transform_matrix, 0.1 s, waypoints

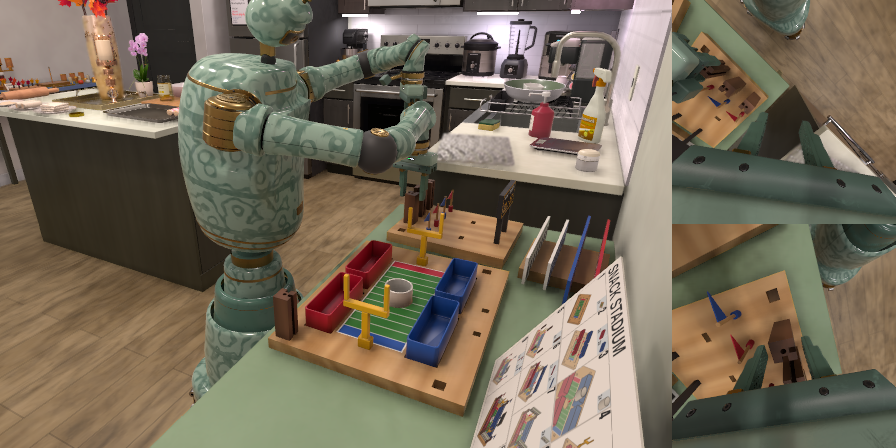R 460 81 113, 0 0 -100, -92 39 0, 48. L 428 266 265, -1 0 -100, -27 96 0, 45. Base. Camera 502 -1142 566, -19 89 -41, 98 21 0
right matrix: -0.391 -0.920 -0.002 0.460 -0.920 0.391 -0.002 0.081 0.003 0.001 -1.000 0.113; gripper: 0.048
left matrix: -0.962 -0.273 -0.007 0.428 -0.273 0.962 0.003 0.266 0.006 0.004 -1.000 0.265; gripper: 0.045
base: 0.000 0.000 0.000

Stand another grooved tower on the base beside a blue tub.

right matrix: -0.377 -0.926 0.000 0.460 -0.926 0.377 -0.001 0.081 0.001 0.000 -1.000 0.102; gripper: 0.008
left matrix: -0.962 -0.273 0.001 0.428 -0.273 0.962 0.005 0.266 -0.002 0.005 -1.000 0.266
